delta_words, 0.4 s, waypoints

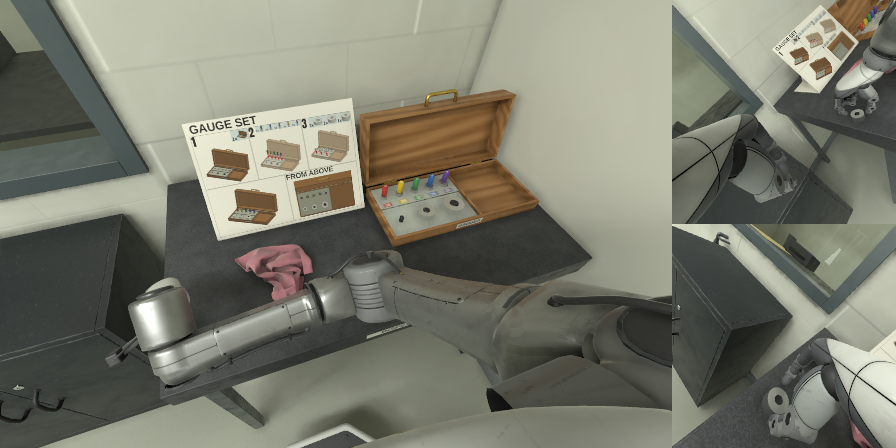R -340 643 271, -2 100 3, -61 -3 79, 28, tips 14 20 134, 16 82 136, 7 47 80, -11 43 71. L -566 481 156, 1 100 3, -12 4 -99, 0, tips 17 -39 135, 17 -61 136, 7 -47 80, -11 -44 71. Base. Head -18 50. Camera 670, 0 77 64, 100 0 0

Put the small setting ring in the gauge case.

R down 14 tipaway 0 open 1t500500500i500500500m500500500r500500501 L right 0t500500500i500500500m500500500r500500500 B500500500
